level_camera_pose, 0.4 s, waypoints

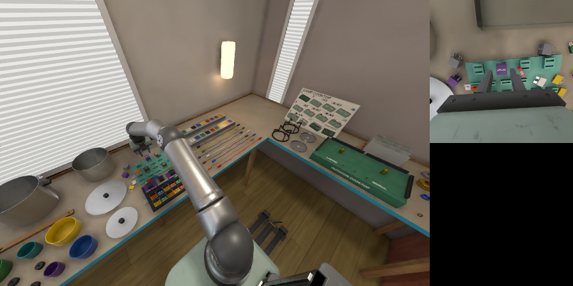R -456 688 640, -11 98 14, 77 0 64, 38. Base. Camera 773, 0 68 73, 100 0 0
R386672410489598514577500564038 B500500500

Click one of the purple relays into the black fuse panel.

R386681411489599513576500564038
